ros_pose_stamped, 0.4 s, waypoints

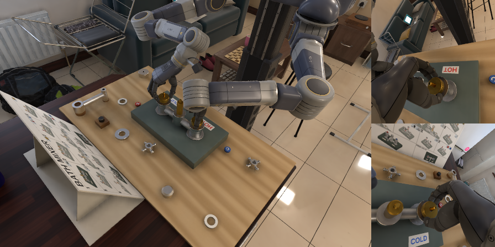R 470 -85 131, 0 -1 -100, 87 -49 1, 37, tips 15 19 125, 24 70 125, 6 71 125, -10 43 56, -22 42 51. L 467 85 128, -1 -1 -100, 81 58 -1, 38, tips 15 -19 125, 24 -72 125, 6 -71 125, -10 -43 56, -22 -42 51. Base. Camera 938 414 713, -53 -43 -73, -68 73 7
right_pose: {position: {x: 0.4699, y: -0.0849, z: 0.1312}, orientation: {x: 0.862, y: 0.506, z: 0.000, w: 0.004}}
right_gripper: {position: 0.0367}
right_thumb: {thumb_x: 0.0147, thumb_y: 0.0189, thumb_z: 0.1248}
right_index: {index_x: 0.0239, index_y: 0.0703, index_z: 0.1254}
right_middle: {middle_x: 0.0060, middle_y: 0.0709, middle_z: 0.1249}
right_ring: {ring_x: -0.0100, ring_y: 0.0432, ring_z: 0.0558}
right_little: {little_x: -0.0217, little_y: 0.0416, little_z: 0.0513}
left_pose: {position: {x: 0.4667, y: 0.0853, z: 0.1280}, orientation: {x: -0.456, y: -0.890, z: 0.004, w: 0.002}}
left_gripper: {position: 0.0375}
left_thumb: {thumb_x: 0.0146, thumb_y: -0.0189, thumb_z: 0.1246}
left_index: {index_x: 0.0239, index_y: -0.0716, index_z: 0.1254}
left_middle: {middle_x: 0.0059, middle_y: -0.0714, middle_z: 0.1252}
left_ring: {ring_x: -0.0104, ring_y: -0.0431, ring_z: 0.0555}
left_little: {little_x: -0.0220, little_y: -0.0419, little_z: 0.0507}
base: {forward: 0.0000, left: 0.0000, turn_left: 0.000}

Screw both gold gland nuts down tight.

right_pose: {position: {x: 0.4687, y: -0.0845, z: 0.1299}, orientation: {x: 0.672, y: 0.741, z: 0.000, w: 0.005}}
right_gripper: {position: 0.0453}
right_thumb: {thumb_x: 0.0148, thumb_y: 0.0149, thumb_z: 0.1248}
right_index: {index_x: 0.0238, index_y: 0.0750, index_z: 0.1253}
right_middle: {middle_x: 0.0059, middle_y: 0.0756, middle_z: 0.1248}
right_ring: {ring_x: -0.0103, ring_y: 0.0426, ring_z: 0.0559}
right_little: {little_x: -0.0212, little_y: 0.0412, little_z: 0.0517}
left_pose: {position: {x: 0.4671, y: 0.0858, z: 0.1279}, orientation: {x: -0.172, y: -0.985, z: 0.002, w: -0.003}}
left_gripper: {position: 0.0437}
left_thumb: {thumb_x: 0.0156, thumb_y: -0.0169, thumb_z: 0.1246}
left_index: {index_x: 0.0239, index_y: -0.0755, index_z: 0.1254}
left_middle: {middle_x: 0.0059, middle_y: -0.0744, middle_z: 0.1252}
left_ring: {ring_x: -0.0106, ring_y: -0.0435, ring_z: 0.0553}
left_little: {little_x: -0.0215, little_y: -0.0419, little_z: 0.0507}
base: {forward: 0.0001, left: 0.0000, turn_left: 0.000}
